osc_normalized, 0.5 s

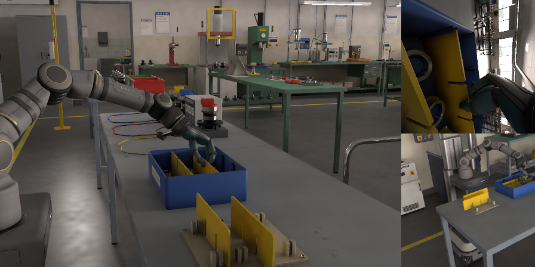R 607 175 73, 6 -57 -82, 100 10 1, 0, tips 13 32 105, 18 45 105, 4 45 106. Base. Camera 273 -958 416, 27 94 -21, 96 -27 -1

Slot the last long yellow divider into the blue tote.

[-0.021, -0.093, 0.329, 0.010, -0.003, -0.001, 0.80, 0.002, -0.055, 0.008, 0.001, 0.047, 0.007, 0.000, 0.040, 0.009, 0.000, 0.000, 0.000]
